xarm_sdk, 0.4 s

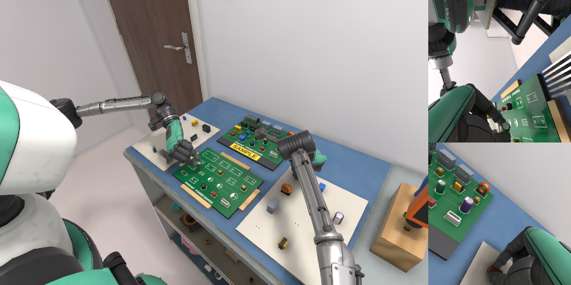R 672 -199 39, 0 0 -100, 100 0 0, 0, tips 14 37 125, 16 55 126, 7 45 63, -10 43 55, -22 42 51. L 494 64 74, 34 -63 -69, 88 48 -1, 1, tips 14 -34 125, 16 -57 127, 6 -44 66, -10 -41 59, -21 -40 53. Base. Camera 219 -349 551, 51 57 -64, 69 -72 -10
right.set_servo_cartesian([671.5, -199.0, 38.7, -179.9, -0.2, 90.1])
right.set_gripper_position(0)
right.move_thumb(14.0, 37.2, 124.8)
right.move_index(16.0, 55.4, 125.9)
right.move_middle(6.7, 45.3, 62.6)
right.move_ring(-9.8, 42.8, 55.4)
right.move_little(-21.9, 42.3, 51.2)
left.set_servo_cartesian([493.7, 64.0, 74.1, -179.4, 46.0, 119.2])
left.set_gripper_position(11)
left.move_thumb(14.4, -34.3, 125.2)
left.move_index(15.6, -57.5, 126.8)
left.move_middle(6.5, -43.7, 66.1)
left.move_ring(-10.1, -41.3, 59.2)
left.move_little(-21.3, -40.1, 53.4)
base.move(0.0, 0.0, 0.0)

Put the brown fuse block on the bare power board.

right.set_servo_cartesian([671.7, -199.3, 37.8, -179.8, -0.2, 90.1])
right.move_thumb(15.9, 53.1, 119.9)
right.move_index(18.3, 40.6, 120.3)
right.move_middle(6.7, 45.3, 62.5)
right.move_ring(-9.9, 42.9, 55.3)
right.move_little(-21.8, 42.2, 51.2)
left.set_servo_cartesian([508.8, 113.4, 79.2, -178.5, 18.5, 135.5])
left.set_gripper_position(0)
left.move_thumb(16.1, -44.9, 122.3)
left.move_index(17.2, -46.0, 123.3)
left.move_middle(6.5, -43.7, 65.9)
left.move_ring(-10.0, -42.3, 58.2)
left.move_little(-21.3, -41.1, 53.4)
base.move(-0.2, 0.2, 0.0)
